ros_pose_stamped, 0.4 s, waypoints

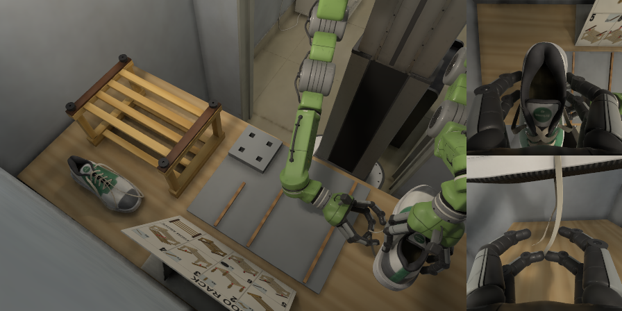R 470 194 129, -1 99 -14, 100 1 0, 42, tips 18 -27 140, 18 31 147, -18 7 132, -18 -7 132. L 541 244 278, 33 1 -94, 1 -100 -1, 63, tips 18 39 146, 18 -40 146, -18 -47 147, -18 41 147. Base. Camera 878 60 1024, -38 -31 -87, -57 82 -4
right_pose: {position: {x: 0.4699, y: 0.1939, z: 0.1286}, orientation: {x: -0.531, y: -0.538, z: -0.460, w: 0.466}}
right_gripper: {position: 0.0421}
right_thumb: {thumb_x: 0.0184, thumb_y: -0.0274, thumb_z: 0.1404}
right_index: {index_x: 0.0184, index_y: 0.0307, index_z: 0.1467}
right_middle: {middle_x: -0.0184, middle_y: 0.0074, middle_z: 0.1318}
right_ring: {ring_x: -0.0184, ring_y: -0.0074, ring_z: 0.1317}
left_pose: {position: {x: 0.5406, y: 0.2437, z: 0.2778}, orientation: {x: -0.986, y: -0.006, z: -0.168, w: 0.005}}
left_gripper: {position: 0.0633}
left_thumb: {thumb_x: 0.0182, thumb_y: 0.0391, thumb_z: 0.1462}
left_index: {index_x: 0.0184, index_y: -0.0402, index_z: 0.1464}
left_middle: {middle_x: -0.0184, middle_y: -0.0467, middle_z: 0.1468}
left_ring: {ring_x: -0.0184, ring_y: 0.0415, ring_z: 0.1465}
base: {forward: 0.0000, left: 0.0000, turn_left: 0.000}

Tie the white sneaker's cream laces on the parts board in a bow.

right_pose: {position: {x: 0.4765, y: 0.1325, z: 0.1355}, orientation: {x: -0.539, y: -0.561, z: -0.446, w: 0.443}}
right_gripper: {position: 0.0419}
right_thumb: {thumb_x: 0.0184, thumb_y: -0.0274, thumb_z: 0.1403}
right_index: {index_x: 0.0184, index_y: 0.0303, index_z: 0.1462}
right_middle: {middle_x: -0.0184, middle_y: 0.0051, middle_z: 0.1304}
right_ring: {ring_x: -0.0184, ring_y: -0.0051, ring_z: 0.1302}
left_pose: {position: {x: 0.5414, y: 0.2220, z: 0.2321}, orientation: {x: -0.995, y: -0.007, z: -0.101, w: 0.005}}
left_gripper: {position: 0.0483}
left_thumb: {thumb_x: 0.0182, thumb_y: 0.0116, thumb_z: 0.1394}
left_index: {index_x: 0.0184, index_y: 0.0045, index_z: 0.1315}
left_middle: {middle_x: -0.0184, middle_y: -0.0057, middle_z: 0.1369}
left_ring: {ring_x: -0.0184, ring_y: -0.0009, ring_z: 0.1336}
